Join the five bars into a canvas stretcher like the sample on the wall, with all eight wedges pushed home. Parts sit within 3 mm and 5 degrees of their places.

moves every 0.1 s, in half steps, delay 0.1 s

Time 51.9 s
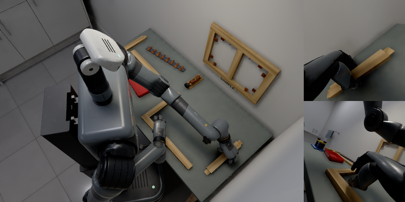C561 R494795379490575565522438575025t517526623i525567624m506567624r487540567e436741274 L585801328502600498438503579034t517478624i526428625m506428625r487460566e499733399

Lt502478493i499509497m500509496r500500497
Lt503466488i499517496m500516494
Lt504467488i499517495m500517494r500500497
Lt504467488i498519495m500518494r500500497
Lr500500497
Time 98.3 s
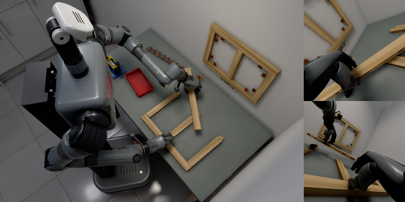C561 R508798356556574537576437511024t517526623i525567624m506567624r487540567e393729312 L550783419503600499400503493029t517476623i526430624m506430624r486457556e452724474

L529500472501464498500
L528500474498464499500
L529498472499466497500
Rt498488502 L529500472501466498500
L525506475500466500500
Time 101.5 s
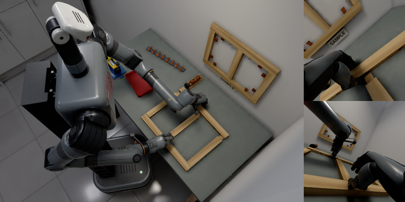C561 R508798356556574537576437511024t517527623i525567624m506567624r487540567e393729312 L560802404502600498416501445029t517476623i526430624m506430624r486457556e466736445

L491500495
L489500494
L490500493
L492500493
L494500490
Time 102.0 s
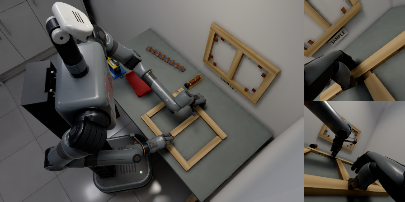C561 R508798356556574537576437511024t517527623i525567624m506567624r487540567e393729312 L557801402502600498416501445029t517476623i526430624m506430624r486457556e464737445

L495500488500498500500
L499498486500496500500
L499498486500496500500
L496498486
L494500490500498500500
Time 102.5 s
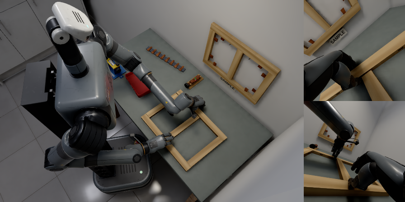C561 R508798356556574537576437511024t517527623i525567624m506567624r487540567e393729312 L556801399502600498418501443029t517476623i526430624m506430624r486457556e464738443

L497500494
hold
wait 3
L495500502
L493500505499500502500
hold
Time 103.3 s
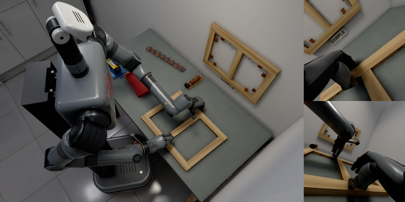C561 R508798356556574537577437511024t517526623i525567624m506567624r487540567e393729312 L555801398502600499418501442029t517475623i526429624m506430624r486457556e464738442

hold
L498500499
Rt499487501
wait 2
L498502499t501486497i499508499m500507498
Lt501500500i500501500m500501500
Lt500501500i500499500m500499500
Lt500501500i500499500m500499500
Lt500502500i500498500m500498500
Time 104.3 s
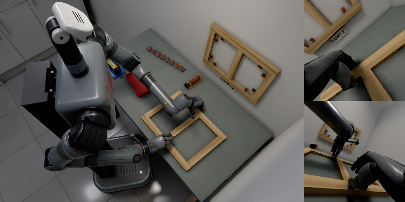C561 R508798356556574537576437511024t517526623i525567624m506567624r487540567e393729312 L555802399502600498418501442033t517477623i526427625m506427625r486457556e463738443

hold
Lt500505500i500496500m500496500r500501502
Lr500501505
Lm500498500r500501505
Rt498488502 Lt499501500i500501500m500501500r500501505
Lt499503500i500499500m500498500r500501505
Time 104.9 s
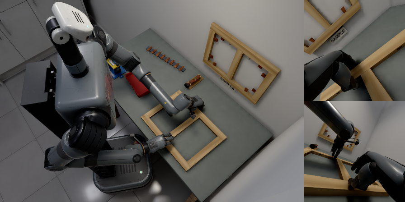C561 R508798356556574537576437511024t517526623i525567624m506567624r487540567e393729312 L554802399502600498418500442042t517482623i526423625m506423625r487458560e463738443

Lr500501504
Lr500501503
Lr500501502
L502484501e504494509
L503452499e505492516
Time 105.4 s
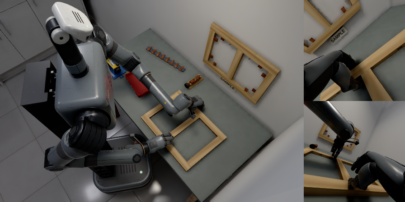C561 R508798356556574537576437511024t517527624i525567624m506567624r487540567e393729312 L554802399502600498418500442046t516484623i526422625m506421625r487460566e463738443

L501428507497504501500t500494501i499506500m500506500e501490528
L497418523499512502500t500493501i499507500m500508500e494486545
L494412536500518500500t501490499i500505500m500505499r500500499e487482557
Rt498487501 L492410544500522500500t500498500i500502500m500502500r500499500e486478563
L492416548499524502500t500498500i500502500m500502500r500500501e484472564
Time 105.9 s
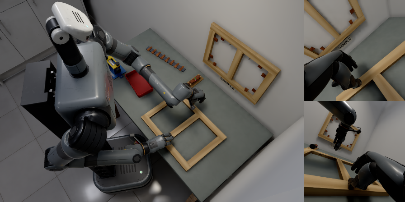C561 R508798356556574537576437511024t517527624i525567624m506567624r487540567e393729312 L554782403502600498414501449033t517478624i526428625m506428625r487460566e462735453

L492426553499524502500t501487497i499508498m500507498r500500499e480468562
L492442557499526502500t500498500i500503500m500502500r500501500e475466564
Rt499487501 L490458561500530500500t500495499i500503500m500503500r500500499
L488476564500532500500t501489497i500506499m500506498r500499498
L489490567499532502500t500503500i500499500m500501500r500500501
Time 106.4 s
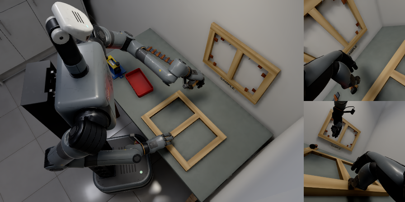C561 R508798356556574537576437511024t517527623i525567624m506567624r487540567e393729312 L551764419502600497404501473022t517471623i525433625m506432624r487460566e455726471

L488498569499532502500
L489500571500534500500t499509502i500496501
L488502573500534500500
L486502572499534502500
L487500570499534502500
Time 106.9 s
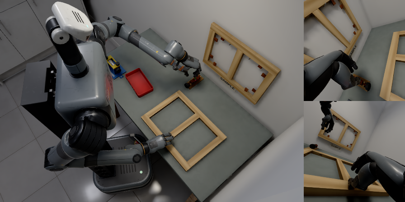C561 R508798356556574537576437511024t517526623i525567624m506567624r487540567e393729312 L547762438502600498400502505024t517473623i525432625m506433624r487460567e443713486

L487500570500534500500e476428535
L485508569500534500500e485430528
L486520568497532501500
L489534562497530501500
L489550558500528500500
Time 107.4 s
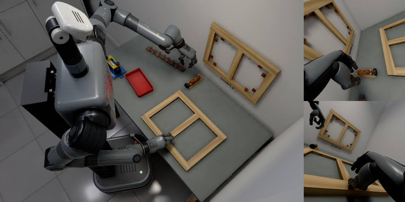C561 R508798356556574537576436511024t517526623i525567624m506567624r487540567e393729312 L543764457501600498407502536025t517474623i525432625m506433624r487460567e437695494

L488570552500528500500
L488584548498526499500
L490588544500524500500
L491588543500524500500
L493574530500518500500
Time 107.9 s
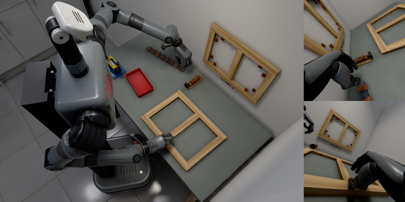C561 R508798356556574537576437511024t517526623i525567624m506567624r487540567e393729312 L541784472502600498418503557025t517474623i525432625m506433624r487460567e440700492

L495550513
L501526503
hold
hold
L500500500
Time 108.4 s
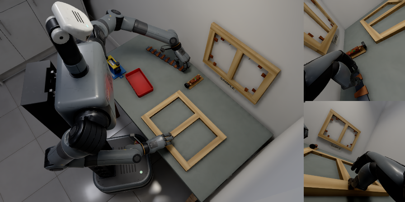C561 R508798356556574537576437511024t517526623i525567624m506567624r487540567e393729312 L540796476502600498423503563025t517474623i525432625m506433624r487460567e443708488

hold
L500500500
hold
hold
L505508507501498498500
L507514513
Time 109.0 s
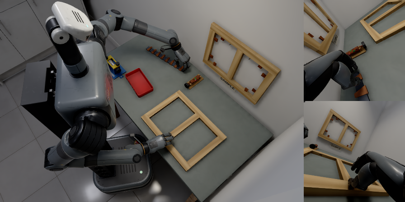C561 R508798356556574537576436511024t517526623i525567624m506567624r487540567e393729312 L540796476502600498423503563025t517474623i525432625m506433624r487460567e443707489

L506516510503498499500
L504516505503498499500
L504516502
Rt498488501 L501516503
L500510500
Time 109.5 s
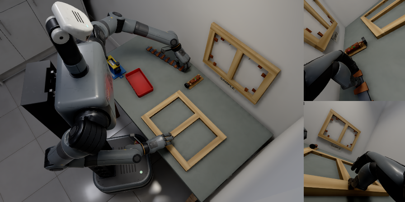C561 R508798356556574537576437511024t517526623i525567624m506567624r487540567e393729312 L541801479503600500422502562025t517474623i525432625m506433624r487460567e445710487

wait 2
L500502500
L500500500t500497500i500503500m500502500
Lt500495500i500505500m500504500
Lt500495500i500505500m500505500
Lt500496500i499505500m500505500
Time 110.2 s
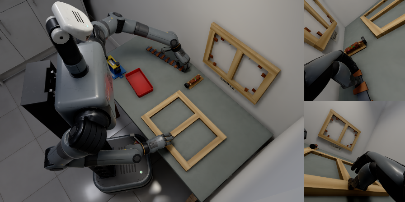C561 R508798356556574537576437511024t517526623i525567624m506567624r487540567e393729312 L541801479503600500422502562019t517471623i525436625m506436624r487460567e445710487

Lt500496500i499505500m500505500
Lt500496500i499506500m500505500
Lt500498500i500502500m500505500
Li500502499m500500499
Lt501494498i500503498m500501499r500500499
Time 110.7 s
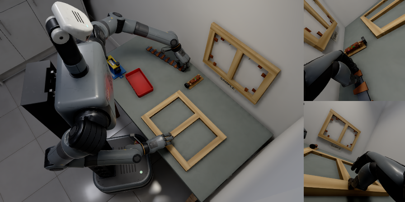C561 R508798356556574537576436511024t517526623i525567624m506567624r487540567e393729312 L541801479503600500422502562010t517468624i525441625m506442625r487460567e445710487

Lt501492498i500504499m500501499r500500497
Lm500502499
Li500503499m500502499r500500497
Li500504499m500502499r500500497
Lm500502500
